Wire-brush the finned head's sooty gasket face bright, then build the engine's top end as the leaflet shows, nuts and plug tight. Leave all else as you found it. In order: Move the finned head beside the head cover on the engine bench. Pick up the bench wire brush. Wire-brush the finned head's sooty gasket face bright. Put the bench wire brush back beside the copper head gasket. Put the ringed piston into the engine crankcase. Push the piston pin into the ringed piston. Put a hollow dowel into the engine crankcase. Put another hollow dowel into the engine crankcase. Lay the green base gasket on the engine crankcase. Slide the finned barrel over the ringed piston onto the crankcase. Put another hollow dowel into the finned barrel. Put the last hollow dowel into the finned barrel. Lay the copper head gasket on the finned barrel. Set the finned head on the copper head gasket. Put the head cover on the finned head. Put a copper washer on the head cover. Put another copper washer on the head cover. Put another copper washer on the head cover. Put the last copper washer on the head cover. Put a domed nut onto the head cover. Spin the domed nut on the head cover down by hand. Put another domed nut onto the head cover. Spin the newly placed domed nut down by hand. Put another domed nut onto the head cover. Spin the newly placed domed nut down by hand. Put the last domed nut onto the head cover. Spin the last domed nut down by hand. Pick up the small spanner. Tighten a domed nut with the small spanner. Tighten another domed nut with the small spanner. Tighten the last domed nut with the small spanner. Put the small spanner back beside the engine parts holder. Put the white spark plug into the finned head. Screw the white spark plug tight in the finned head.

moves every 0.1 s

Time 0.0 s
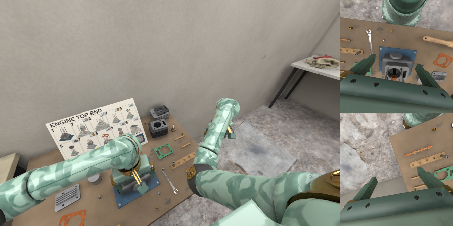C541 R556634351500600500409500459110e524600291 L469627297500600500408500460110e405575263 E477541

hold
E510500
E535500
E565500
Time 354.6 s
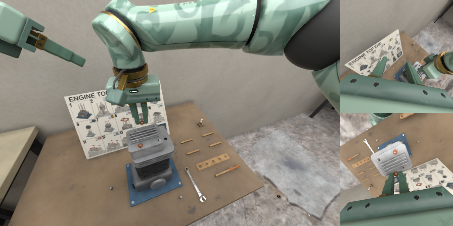C541 R478564315500600500402500481013e548504297 L442524330539571558583500444051e373531269 E500541

R488506501501487500500
R492504501500491500500
R495502500500494500500
R497501499
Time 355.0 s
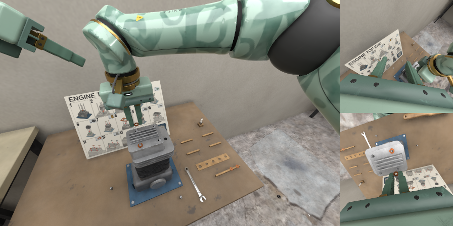C541 R474566315500600500406500467013e544505297 L442524330539571558583500444051e373531269 E500541

R499500500500498500500
R500500500
hold
hold
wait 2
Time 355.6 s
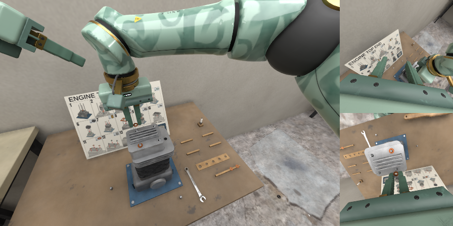C541 R474566315500600500406500465013e544505297 L442524330539571558583500444051e373531269 E500541

hold
R500500499
R500502498
R500504497
R501504497
R501504497
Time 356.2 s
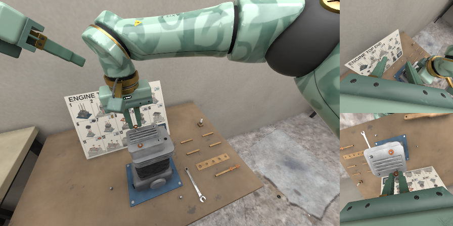C541 R474567314500600500406500465013e544506297 L442524330539571558583500444051e373531269 E500541

R500504497
R500504497
R500503498
R500503499
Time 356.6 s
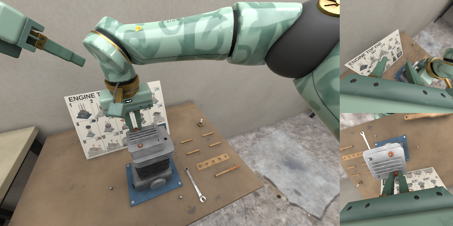C541 R474569313500600500406500465013e544507298 L442524330539571558583500444051e373531269 E500541

R500503500
R500503499
R500503499
R501503499
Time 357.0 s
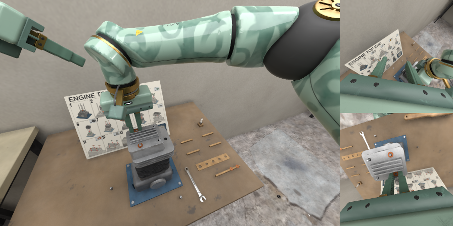C541 R474570313500600500406500465013e544508298 L442524330539571558583500444051e373531269 E500541

R500499499
R500499500
hold
hold
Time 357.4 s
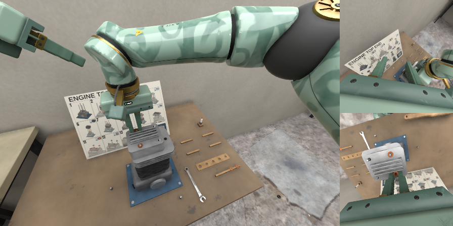C541 R474570313500600500406500465013e544508298 L442524330539571558583500444051e373531269 E500541

hold
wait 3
R500501500
hold
R500502500
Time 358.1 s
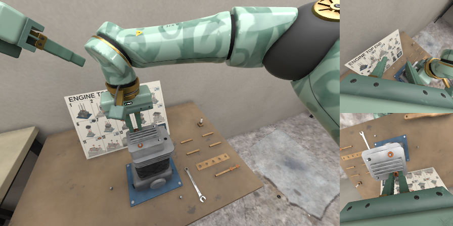C541 R474571314500600500406500465013e544508298 L442524330539571558583500444051e373531269 E500541

R500502499
hold
R500501498
hold
R501501499
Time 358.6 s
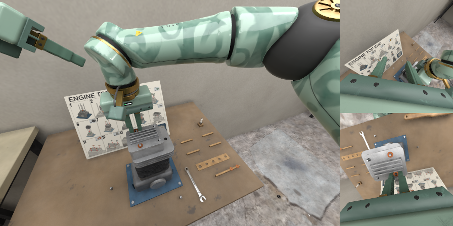C541 R474571313500600500406500465013e544508298 L442524330539571558583500444051e373531269 E500541

R502501499
hold
R501501500
R501501501
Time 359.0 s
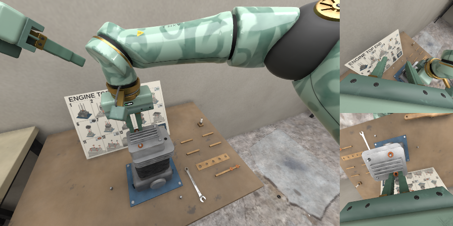C541 R474571313500600500406500465013e544508298 L442524330539571558583500444051e373531269 E500541

hold
R500502501
R499502501
R498501501
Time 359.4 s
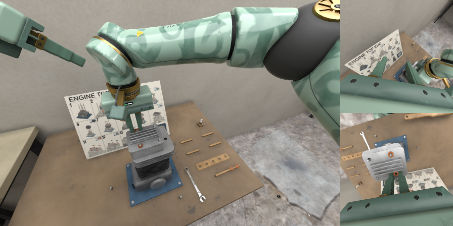C541 R474571314500600500406500465013e544508299 L442524330539571558583500444051e373531269 E500541

R498501500
R498501499
hold
R500501498
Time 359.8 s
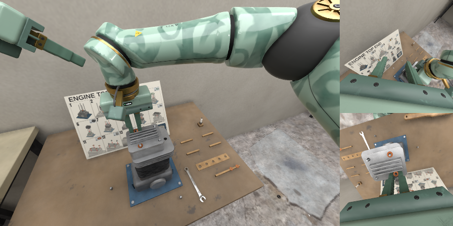C541 R473571313500600500406500465013e543508298 L442524330539571558583500444051e373531269 E500541

R501501498
R502501499
hold
R503501500500500500500
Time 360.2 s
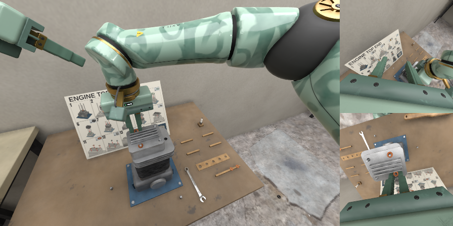C541 R474571313500600500406500465013e544508298 L442524330539571558583500444051e373531269 E500541

hold
R502501501
R500501502
R499501501
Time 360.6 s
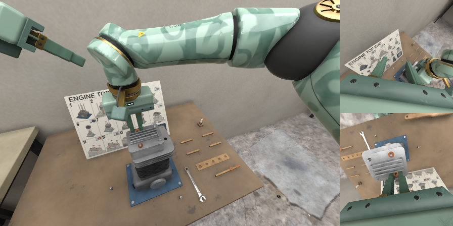C541 R474571314500600500406500465013e545508299 L442524330539571558583500444051e373531269 E500541

R498501500
hold
hold
hold
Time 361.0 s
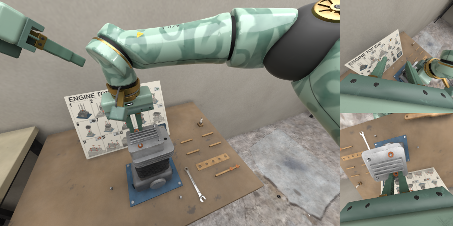C541 R474571313500600500406500465013e544508299 L442524330539571558583500444051e373531269 E500541

R499497500
R499494500
R500491499
R501491499
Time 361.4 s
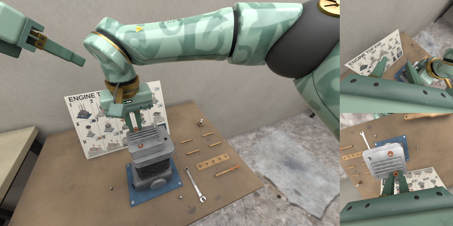C541 R474569313500600500407500465013e544507298 L442524330539571558583500444051e373531269 E500541

R501494499
R500497500
hold
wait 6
R500500500
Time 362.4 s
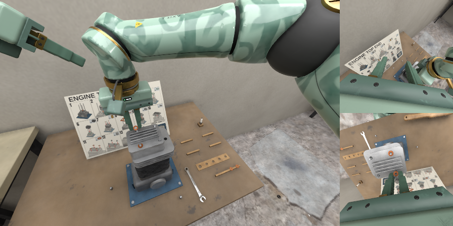C541 R474568313500600500406500465013e544506298 L442524330539571558583500444051e373531269 E500541

R500502501
R500503502499500500500
R500503503
R500503502499500499500
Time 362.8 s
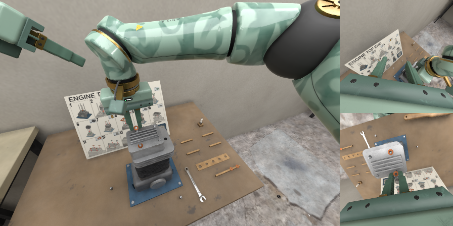C541 R474569315500600499406500465013e544507298 L442524330539571558583500444051e373531269 E500541

R500503501
R500503500500500500500
R500503500
R500503499
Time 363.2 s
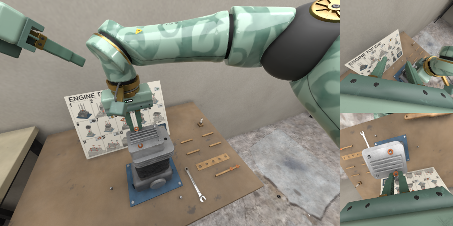C541 R473570315500600498406500465013e543508298 L442524330539571558583500444051e373531269 E500541

R500504500
R500498500
hold
hold
